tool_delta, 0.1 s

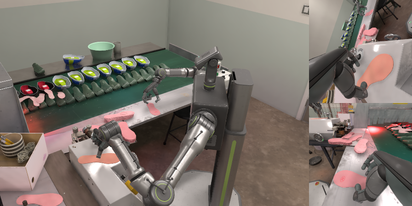R 7 1073 1814, 19 84 -51, -94 0 -34, 33, tips 18 20 133, 19 91 134, 7 52 88, -12 48 78, -25 47 71. L -247 910 1064, -41 91 -2, 4 0 -100, 37, tips 18 -18 137, 18 -93 138, 7 -52 88, -12 -48 78, -26 -46 71. Camera 1113, 1 51 86, 100 -2 0

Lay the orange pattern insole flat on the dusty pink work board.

R491503516500500500501t500500500i500500500m500500500r500500501l501500500 L503499520500500500499t500500501i500500500m500500500r500500500l500500500
